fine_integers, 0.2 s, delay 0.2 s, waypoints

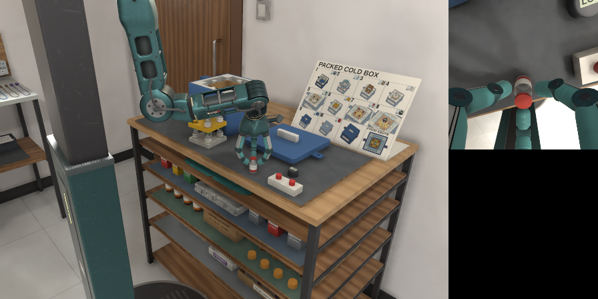R 371 -103 919, 0 -1 -100, -63 -77 0, 33, tips 0 -25 152, 21 12 152, -21 12 152. Base. Camera -265 -881 1438, 50 75 -44, 83 -56 0
37083,-10307,91937,29561,-10525,73,3264,0,-2475,15242,2131,1230,15206,-2122,1225,15212,0,0,0

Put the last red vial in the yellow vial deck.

37085,-10295,91969,29690,-10390,98,2374,0,-1975,15242,1831,1030,15206,-1722,1025,15212,-6,0,1
